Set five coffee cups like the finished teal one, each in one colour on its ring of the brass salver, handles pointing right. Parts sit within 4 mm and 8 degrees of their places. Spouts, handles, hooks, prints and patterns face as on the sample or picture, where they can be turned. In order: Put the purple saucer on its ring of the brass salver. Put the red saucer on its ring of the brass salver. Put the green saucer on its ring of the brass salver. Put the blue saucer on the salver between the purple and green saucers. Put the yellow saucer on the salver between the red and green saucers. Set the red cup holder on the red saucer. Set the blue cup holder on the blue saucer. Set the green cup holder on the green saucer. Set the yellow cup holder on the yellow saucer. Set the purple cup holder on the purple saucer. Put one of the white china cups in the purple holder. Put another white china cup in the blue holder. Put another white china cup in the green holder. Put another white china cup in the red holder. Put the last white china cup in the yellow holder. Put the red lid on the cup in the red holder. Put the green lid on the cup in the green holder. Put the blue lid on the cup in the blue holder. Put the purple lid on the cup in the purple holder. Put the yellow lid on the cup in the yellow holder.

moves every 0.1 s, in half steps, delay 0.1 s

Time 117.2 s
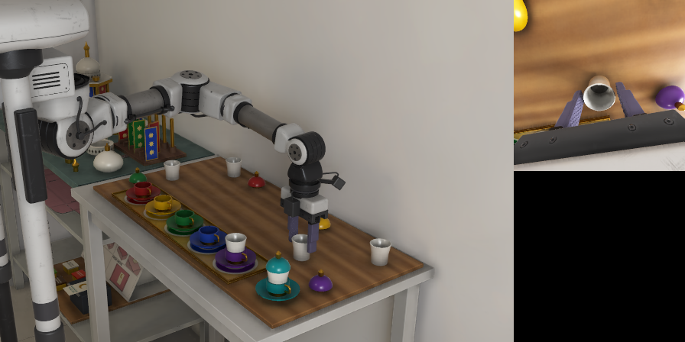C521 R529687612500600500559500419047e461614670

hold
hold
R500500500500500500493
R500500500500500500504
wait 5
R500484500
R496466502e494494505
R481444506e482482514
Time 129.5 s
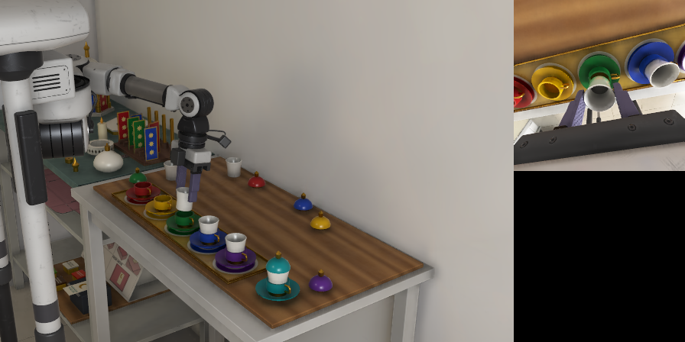C521 R460674649488599492559500419046e385609693

hold
hold
R501504498
R501508498
R501512498
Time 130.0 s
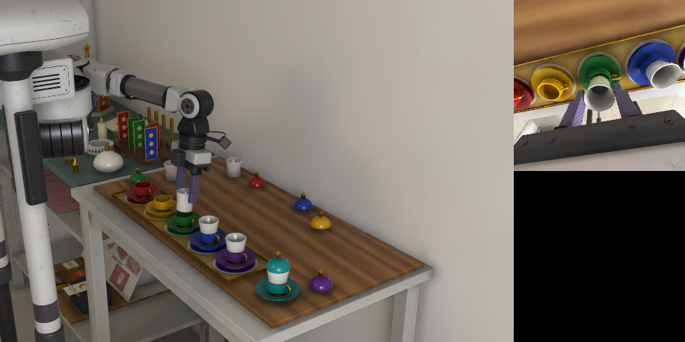C521 R460675649489599492559500419046e385610693

R500512500
R498512499502500497500
R498514499505500494500
R497514498508500489500
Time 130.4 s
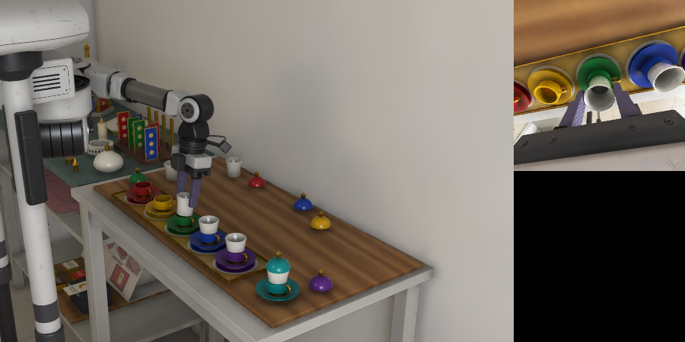C521 R460678649489599492559500419046e385611693

R497516498510500487500
R497514498508500489500
R498512499504500491500
R500510500502500494500
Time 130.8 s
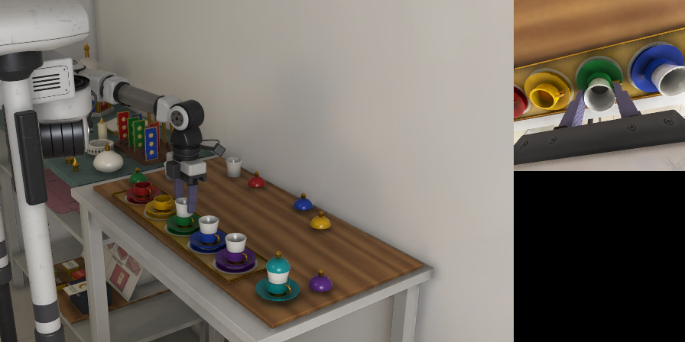C521 R459681648498600499559500419046e382612692

R498506499501500498515
R500502500
hold
R500500500
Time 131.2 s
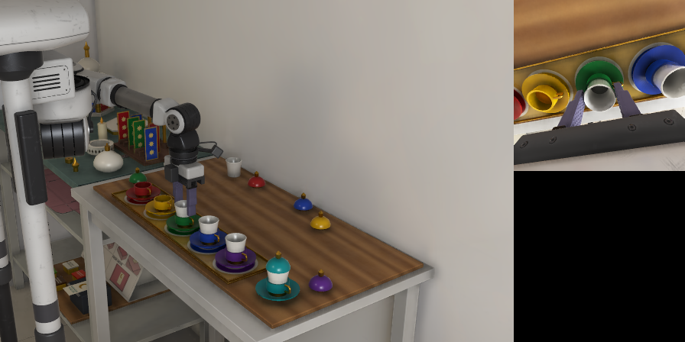C521 R459683648500600500559500419056e381613692

hold
hold
R500486500
R500470500
R501458506
